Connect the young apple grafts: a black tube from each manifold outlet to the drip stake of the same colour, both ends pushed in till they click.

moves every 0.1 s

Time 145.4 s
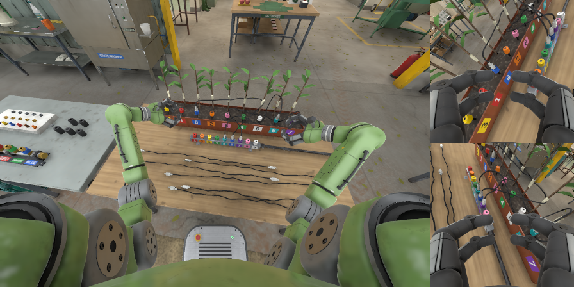C555 R580625354440556557546466582025t518480630i518520631m482520631r482480631e571619265 L452628384565553555530549418024t518520630i518480630m482480630r482520631e438624282 E500555

R502533480489490481500 L457539491493501525500
R502535482488492481500 L457538489491501525500
R501535484486493481500 L456537488490502523500
R500535485485494481500 L454535487489502522500
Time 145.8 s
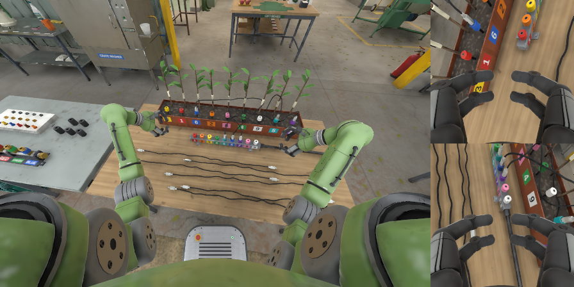C555 R581640347453580538527472592025t518480630i518520631m482520631r482480631e568619265 L433645379544578545511546412024t518520630i518480630m482480630r482520631e435622284 E500555

R499535486485496482500 L452532487488503521500
R497534486485497482500 L451529485486504521500
R496531486485498481500 L450526483484504520500
R497528486485499481500 L450522482484504519500
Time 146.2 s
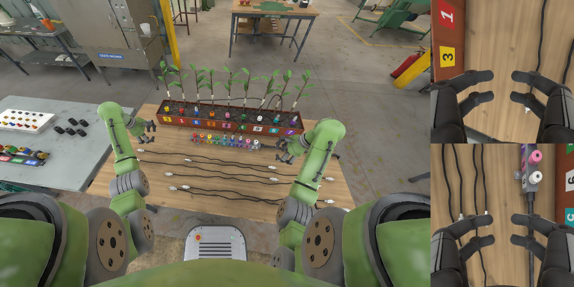C555 R581655340475595517517487598025t518480630i518520631m482520631r482480631e564621265 L412657372521594526495527404024t518520630i518480630m482480630r482520631e431619288 E500555

R497524486487500483500e488501498 L451518482483505517500
R498519487489499484500e489499497 L454514482483505515500
R499514489491499486500 L462509484486504512500
R500510491493499489500 L473506487489503509500
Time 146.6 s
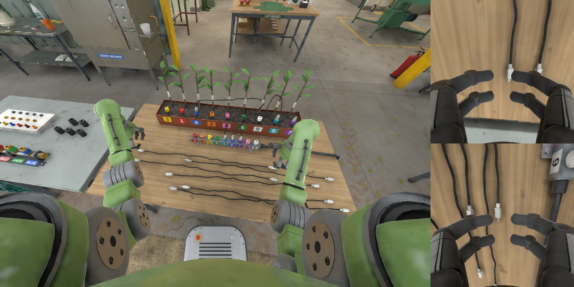C555 R581663335497600502515498599025t518480630i518520631m482520631r482480631e559622264 L394664365504600504485504401024t518520630i518480630m482480630r482520631e426615294 E500555

R501504495496500494500 L486501493
L496500497498500502500
hold
hold
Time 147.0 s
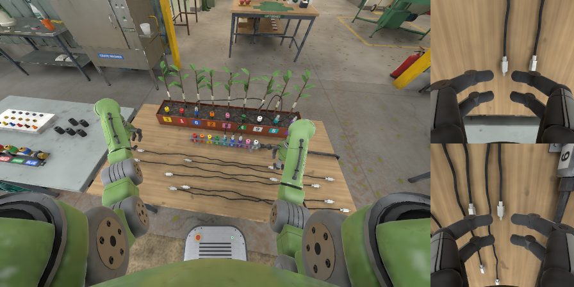C555 R581664334500600500515500599025t518480630i518520631m482520631r482480631e558623264 L391664364501600500484500401024t518520630i518480630m482480630r482520631e425614296 E500555

hold
hold
L501499500
R501500499 L502498500
hold
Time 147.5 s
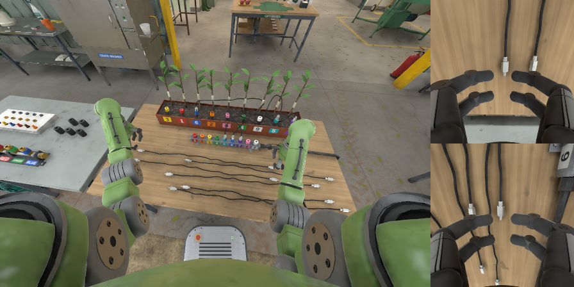C555 R581664334500600500515500599025t518480630i518520631m482520631r482480631e558623264 L391664364501600500485500401024t518520630i518480630m482480630r482520631e426614296 E500555

hold
hold
R492508500501501500500 L504503498
R483518500 L508507497
